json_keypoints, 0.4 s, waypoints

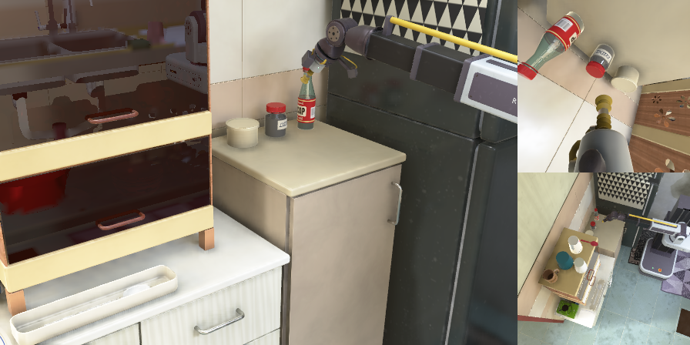R 159 -810 195, 8 -63 -77, 55 68 -49, 40. Camera 1282 461 622, -56 -73 -39, -80 60 1
{"arm": {"points": [149.0, -734.5, 287.3, 142.5, -830.3, 209.5, 175.3, -789.8, 179.9]}}

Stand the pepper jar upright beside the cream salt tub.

{"done": true}
